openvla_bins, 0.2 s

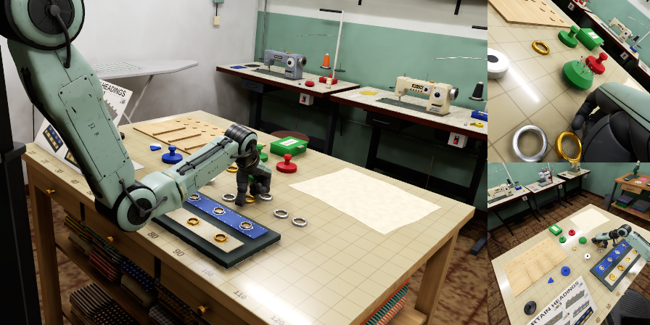R 14 114 1316, -7 92 38, 47 -30 83, 29, tips 22 23 129, 22 90 130, 8 52 89, -14 48 79. Base. Camera 595, 7 -92 -37

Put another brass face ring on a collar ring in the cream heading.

128 128 128 128 128 128 49 128 132 128 128 125 128 128 128 128 128 128 128 128 128 128
